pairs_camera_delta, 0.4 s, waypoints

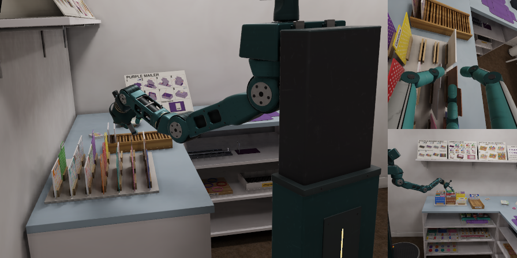R -247 -11 1667, 19 47 86, 97 2 -22, 35, tips 0 -26 153, 22 13 153, -22 13 152. Base. Camera 603, -4 -97 -26

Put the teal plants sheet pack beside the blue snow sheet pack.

position x=+0 y=+0 z=+0 rotation rx=+0.0 ry=-0.1 rz=+0.1 grip=+1 thumb thumb_x=+0 thumb_y=+0 thumb_z=+0 index index_x=+0 index_y=+0 index_z=+0 middle middle_x=+0 middle_y=+0 middle_z=+0 | base forward=+1 left=+0 turn_left=+10.8
